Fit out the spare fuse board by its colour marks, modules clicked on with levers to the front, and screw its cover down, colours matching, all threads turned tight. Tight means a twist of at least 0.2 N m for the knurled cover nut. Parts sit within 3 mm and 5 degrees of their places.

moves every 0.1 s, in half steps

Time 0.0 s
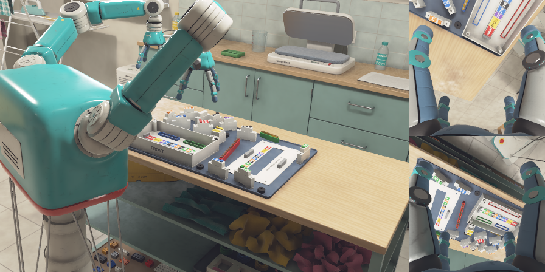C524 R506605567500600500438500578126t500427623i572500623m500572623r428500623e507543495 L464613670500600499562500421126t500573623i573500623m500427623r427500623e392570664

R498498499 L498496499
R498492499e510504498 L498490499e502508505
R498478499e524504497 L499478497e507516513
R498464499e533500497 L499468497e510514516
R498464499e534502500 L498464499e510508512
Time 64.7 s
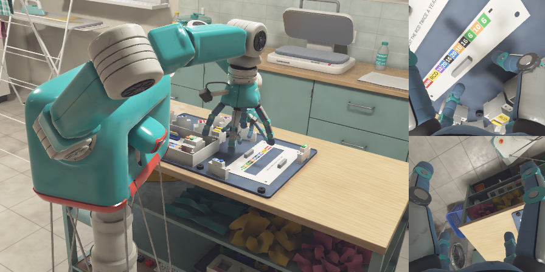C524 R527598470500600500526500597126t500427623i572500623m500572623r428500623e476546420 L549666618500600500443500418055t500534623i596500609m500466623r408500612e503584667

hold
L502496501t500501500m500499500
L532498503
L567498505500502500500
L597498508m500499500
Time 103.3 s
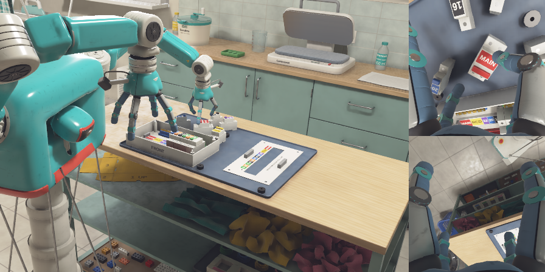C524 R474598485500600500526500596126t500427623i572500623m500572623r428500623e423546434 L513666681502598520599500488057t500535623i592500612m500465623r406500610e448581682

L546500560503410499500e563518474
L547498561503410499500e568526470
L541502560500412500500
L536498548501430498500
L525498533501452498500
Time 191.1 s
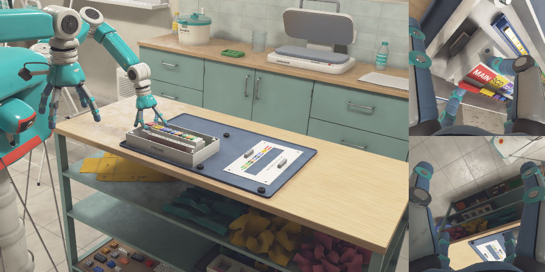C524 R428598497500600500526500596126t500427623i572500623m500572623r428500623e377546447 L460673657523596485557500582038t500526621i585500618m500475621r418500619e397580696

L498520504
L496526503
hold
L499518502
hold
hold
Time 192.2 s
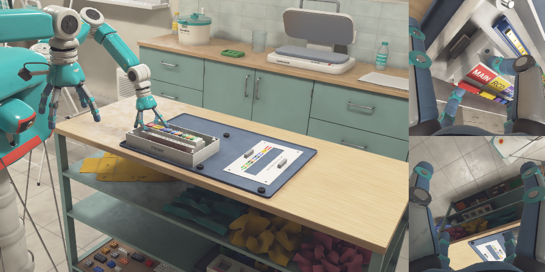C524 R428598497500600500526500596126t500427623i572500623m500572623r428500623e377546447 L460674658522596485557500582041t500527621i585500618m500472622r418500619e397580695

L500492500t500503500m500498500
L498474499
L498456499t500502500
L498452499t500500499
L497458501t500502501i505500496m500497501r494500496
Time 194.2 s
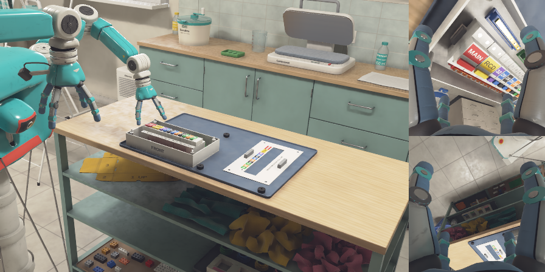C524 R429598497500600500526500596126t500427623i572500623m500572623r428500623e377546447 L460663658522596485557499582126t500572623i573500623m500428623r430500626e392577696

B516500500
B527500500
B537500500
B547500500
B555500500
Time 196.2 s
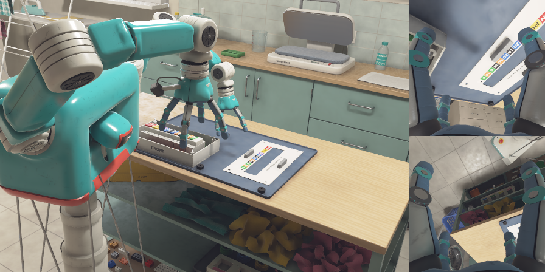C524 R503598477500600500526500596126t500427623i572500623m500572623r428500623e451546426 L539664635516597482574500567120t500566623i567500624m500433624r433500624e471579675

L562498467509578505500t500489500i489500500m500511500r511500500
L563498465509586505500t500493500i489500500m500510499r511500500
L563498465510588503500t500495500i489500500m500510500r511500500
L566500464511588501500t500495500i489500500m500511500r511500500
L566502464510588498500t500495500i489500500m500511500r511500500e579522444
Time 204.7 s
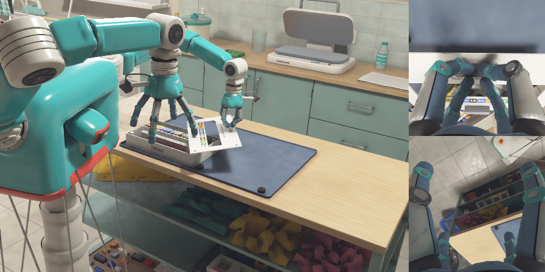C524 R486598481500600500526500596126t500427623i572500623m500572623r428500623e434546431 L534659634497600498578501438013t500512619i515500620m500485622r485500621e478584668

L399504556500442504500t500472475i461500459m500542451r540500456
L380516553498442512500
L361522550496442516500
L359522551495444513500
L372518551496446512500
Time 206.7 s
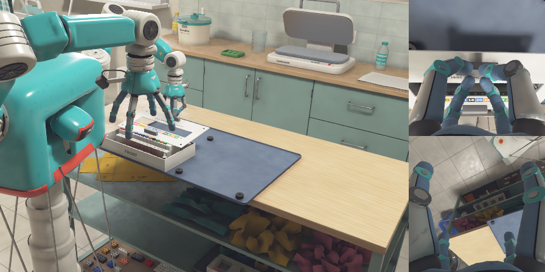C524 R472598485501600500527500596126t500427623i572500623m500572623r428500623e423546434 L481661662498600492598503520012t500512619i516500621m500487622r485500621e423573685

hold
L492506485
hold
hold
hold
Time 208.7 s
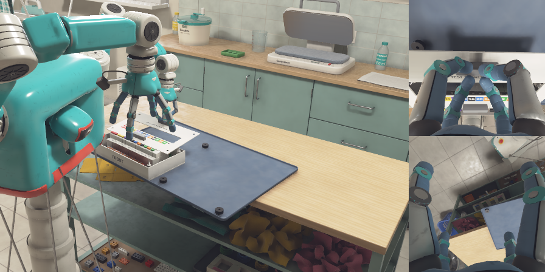C524 R473598485500600500526500596126t500427623i572500623m500572623r428500623e422546434 L474661650496600492599505512012t500512619i516500621m500487622r486500621e420573685

hold
hold
L493500496 B496500500
B485500500
B472500500
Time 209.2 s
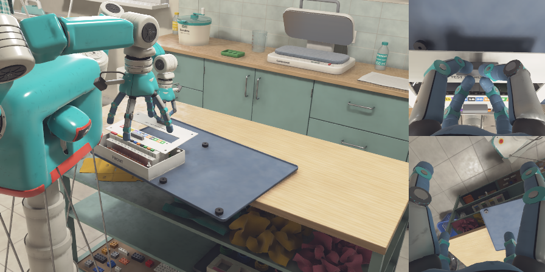C524 R470599486499600500527500596126t500427623i572500623m500572623r428500623e419546435 L471661651496600492599505512012t500512619i516500621m500487622r486500621e417573686

B466500500
B469500500
B482500500
hold
hold
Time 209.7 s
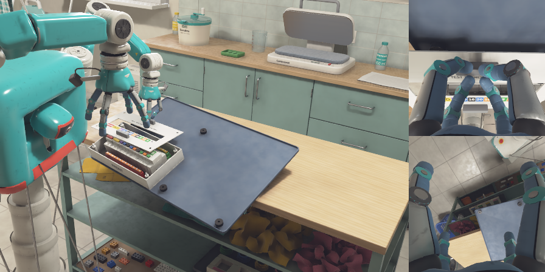C524 R459599489500600500527500596126t500427623i572500623m500572623r428500623e407546438 L459662653495599492599507513012t500512619i516500621m500487622r486500621e406573689

hold
hold
hold
hold
hold
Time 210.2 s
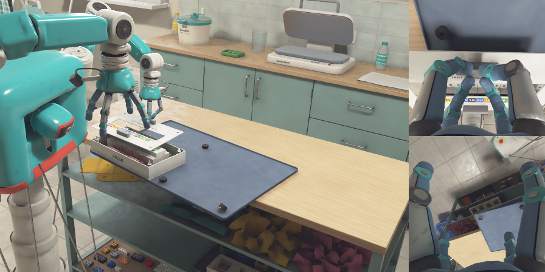C524 R459598489500600500527500596126t500427623i572500623m500572623r428500623e407546438 L459661653495599491599506512012t500512619i516500621m500487622r485500621e406573689

hold
hold
hold
hold
L500496496
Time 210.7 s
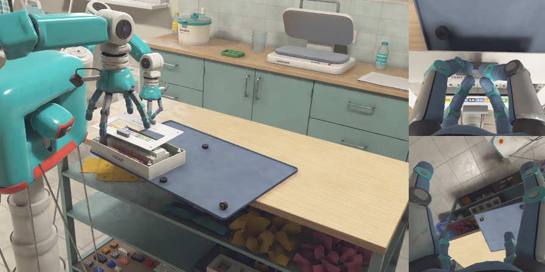C524 R459598489500600500527500596126t500427623i572500623m500572623r428500623e407546438 L459661653495599491599506513012t500512619i516500621m500487622r485500621e406573689

L502496479500502500500
L507498456500504500500
L512498434500506500500
L512498421500508500500
L511496431500508500500
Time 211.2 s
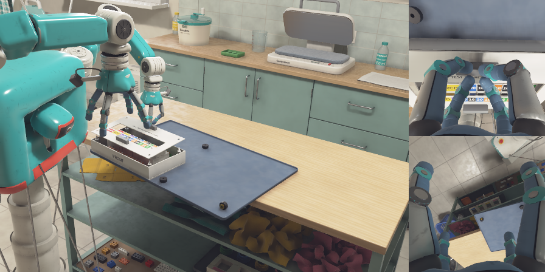C524 R459598489500600500527500596126t500427623i572500623m500572623r428500623e407546438 L461662637494599492600506507012t500512619i516500621m500487622r485500622e417575689

L507496452
L503496477500502500500
L499496493
hold
hold
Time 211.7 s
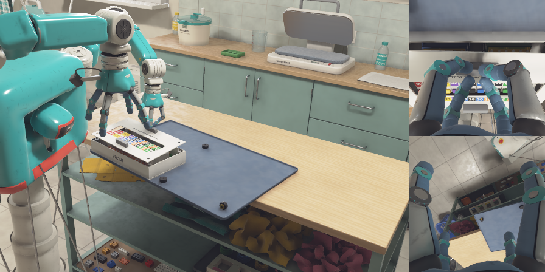C524 R459598489500600500527500596126t500427623i572500623m500572623r428500623e407546438 L462661633494600492600506506012t500512619i516500621m500487622r485500622e424577688

hold
hold
hold
L497498501
hold
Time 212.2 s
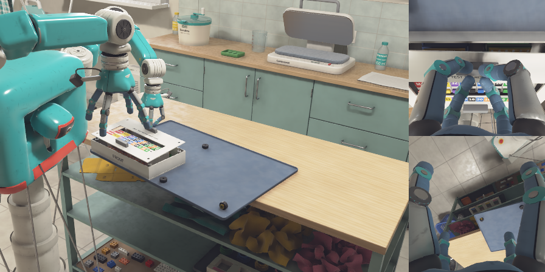C524 R459598489500600500527500596126t500427623i572500623m500572623r428500623e407546438 L462662633494600492600506506012t500512619i516500621m500487622r485500622e423577688

hold
hold
L499500502495498504500
L499502502492496507500
L500504504489496508500
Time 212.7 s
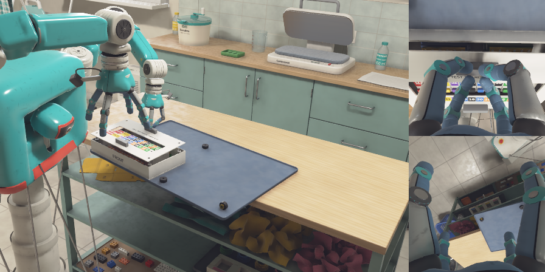C524 R459598489500600500527500596126t500427623i572500623m500572623r428500623e407546438 L462662633491599488599510507012t500512619i516500621m500487622r485500622e423577688

L500504504489498508500
L500506504491498509500
L501508503491500509500
L500504500493500505500
hold
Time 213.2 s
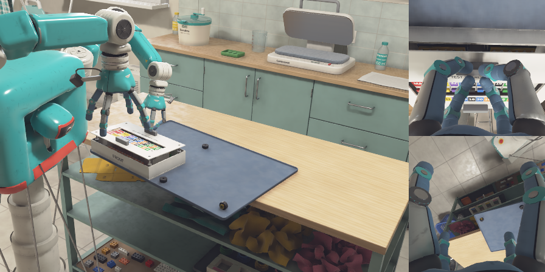C524 R459598489500600500527500596126t500427623i572500623m500572623r428500623e407546438 L462665634485597481598516507012t500512619i516500621m500487622r485500622e424577688

hold
L499498502
L499502502
L500506500
L498506499
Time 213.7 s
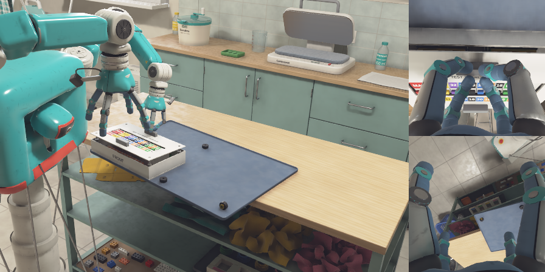C524 R459598489500600500527500596126t500427623i572500623m500572623r428500623e407546438 L462666634486597481598516507012t500512619i516500621m500487622r485500622e424578688

L498504499
L498504499
L498504499
L498506499503500499500
L498506499504500497500
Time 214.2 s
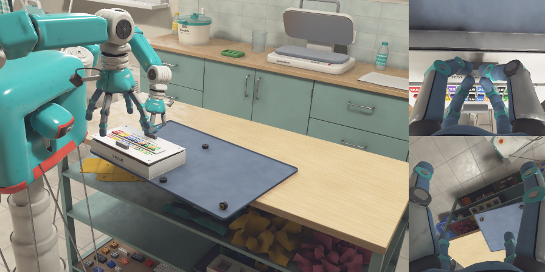C524 R459598489500600500527500596126t500427623i572500623m500572623r428500623e407546438 L462668633486597482599515508012t500512619i516500621m500487622r485500622e426578687

L498506499502500496500
L497506501502500496500
hold
L498498499
hold
hold
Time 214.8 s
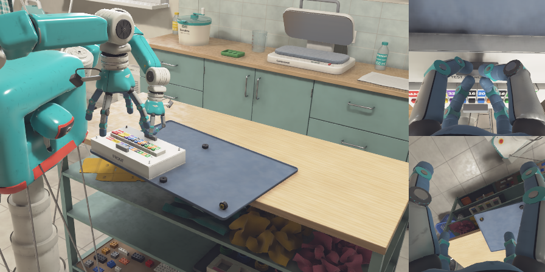C524 R459598489500600500527500596126t500427623i572500623m500572623r428500623e407546438 L462670633488598484599513508012t500512619i516500621m500487622r485500622e426579687

L498498499500500500500t500474479i462500463m500539458r537500461
Lt500488492i476500484m500524481r523500482
Lt500508502i501500499m500497498r498500498
Lt500515504i512500502m500486501r487500501
Lt500518505i514500503m500483501r485500502
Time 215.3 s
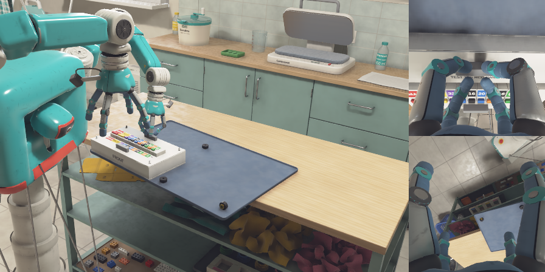C524 R459598489500600500527500596126t500427623i572500623m500572623r428500623e407546438 L462670633488598484599513508027t500521621i520500621m500481621r481500621e427579687

Lt500512503r486500503
Lt500504501i505500502m500494501r494500502
hold
Lt500499500i499500500r501500500
hold
L499494502
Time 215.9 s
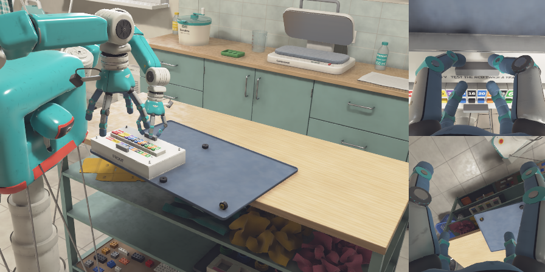C524 R459598489500600500527500596126t500427623i572500623m500572623r428500623e407546438 L462670633488598484599513508043t500528623i528500623m500472623r472500623e426579687

L499490502
L500478500t500508500i508500500m500492500r492500500
L498464499t500516500i517500500m500484500r483500500
L497456501t500524500i524500500m500476500r476500500
L498458499t500526500i528500500m500473500r472500500
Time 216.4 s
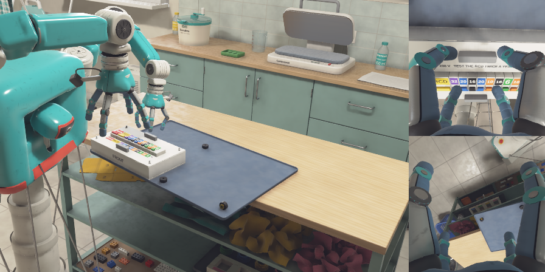C524 R459598489500600500527500596126t500427623i572500623m500572623r428500623e407546438 L462662634488598484599513508078t500547624i545500624m500455624r455500624e423577688

L498470499t500527499i529500499m500471499r471500499
L500484500t500519500i523500499m500477499r477500499
Lt500512500m500485499
Lt500506500
Lr498500500
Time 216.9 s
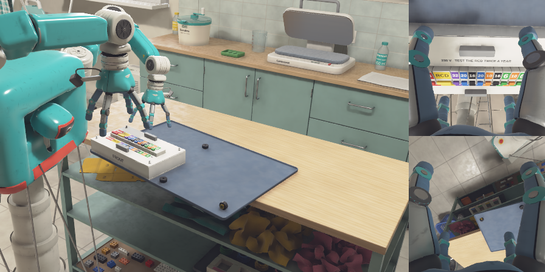C524 R459598489500600500527500596126t500427623i572500623m500572623r428500623e407546438 L462659633488598484599513508126t500572624i572500623m500427623r428500623e421576688

hold
B496500500
B485500500
B470500500
B458500500
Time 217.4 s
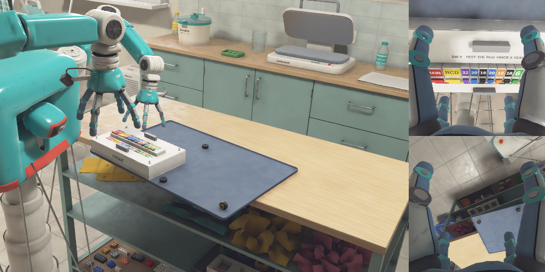C524 R450599491499600500527500596126t500427623i572500623m500572623r428500623e400546440 L454659636488598484599514508126t500573623i572500623m500427623r427500623e414576690

B450500500
B447500500
B449500500
B457500501
B468500501
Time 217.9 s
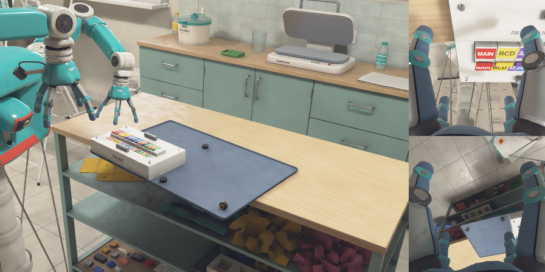C524 R424598498500600500527500596126t500427623i572500623m500572623r428500623e375546447 L428659643488598484599513508126t500573624i572500623m500427623r427500623e389576697

B483500501
hold
hold
hold
hold
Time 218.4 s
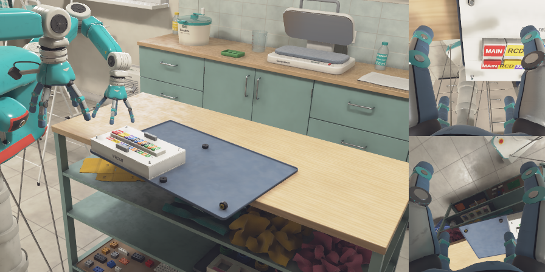C524 R422598499500600500527500596126t500427623i572500623m500572623r428500623e371546448 L426659643488598484599513508126t500573624i572500623m500427623r427500623e385576698

hold
hold
hold
hold
hold
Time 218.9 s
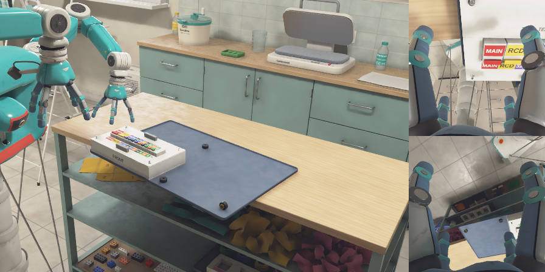C524 R422598499500600500527500596126t500427623i572500623m500572623r428500623e371546448 L426659644488598484599513508126t500573624i572500623m500427623r427500623e385576698

L501496476504516500500 B500500500
L506496449506534501500
L510496420511554501500
L512494398514568498500
L512494389515574497500
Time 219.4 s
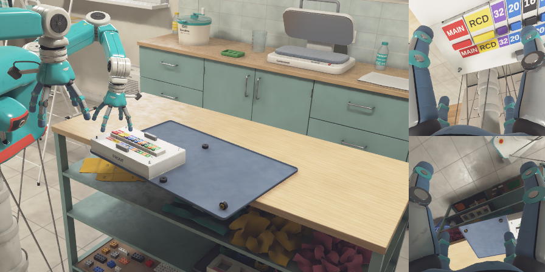C524 R422598499500600500527500596126t500427623i572500623m500572623r428500623e371546448 L428659624484599500593515465126t500573624i572500623m500427623r427500623e406582691

L512494389514574494500e634528398
L511494388513574493500e619520384
L508494389514576491500e602512368
L508494389512576490500
L510496390508574488500
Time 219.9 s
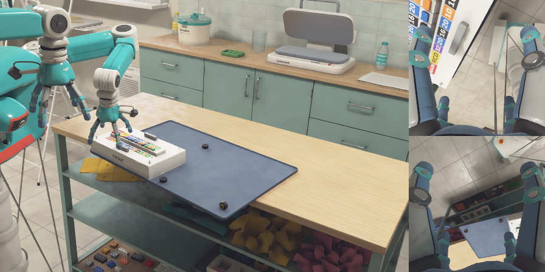C524 R422598499500600500527500596126t500427623i572500623m500572623r428500623e371546448 L432658594499598518548517414126t500573624i572500623m500427623r427500623e437587658

L510502395507576486500
L507510404505572487500
L505530435502548492500
L506552467500522496500
L505564491
